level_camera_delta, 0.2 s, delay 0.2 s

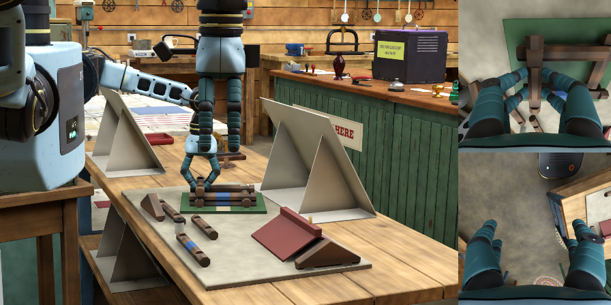R -11 168 954, 0 100 0, 0 0 100, 112, tips 19 -66 131, 19 66 131, -19 66 131, -19 -66 131. L -71 447 1777, -1 100 -1, 100 2 1, 15, tips 19 16 129, 19 -16 130, -19 -15 130, -19 16 130. Base. Camera 516, 0 20 98, 100 -1 0

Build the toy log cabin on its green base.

R500500500500500500500 L500509500500500500486t500478489i500536476m500537474r500464477 B500500500
